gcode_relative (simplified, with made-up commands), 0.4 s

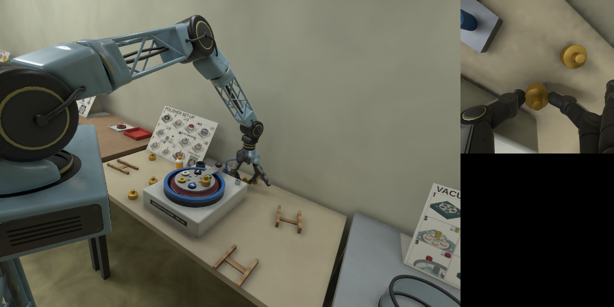R 802 313 50, 4 -3 -100, 85 -52 5, 33, tips 0 -30 175, 30 113 167, 0 26 177, -30 115 165. Base. Camera 162 -456 630, 52 75 -41, 85 -51 13

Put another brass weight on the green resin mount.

G91 G1 X-44.9 Y-6.0 Z76.0 A0.0 B0.3 C11.4 S18.1
M100 (thumb) 0.0 -0.1 1.2
M100 (index) 0.0 -2.6 1.5
M100 (middle) 0.0 2.1 1.0
M100 (ring) 0.0 -7.2 4.6
